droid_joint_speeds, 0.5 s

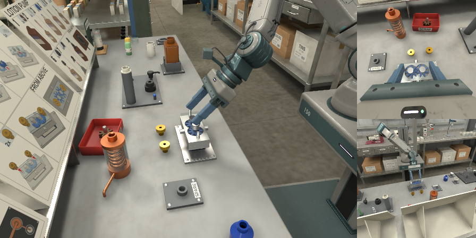R joints 57 46 74 131 -119 42 -82, 579 18 907, 69 2 -73, 3 -100 0, 66. Torso joints 460. Base. Camera 681 594 1296, -8 -81 -57, -99 13 -4

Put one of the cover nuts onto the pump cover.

[-0.28, -0.04, -0.12, -0.48, 0.93, 0.30, -0.31, 0.40, 0.000, 0.000, 0.000, 0.000]
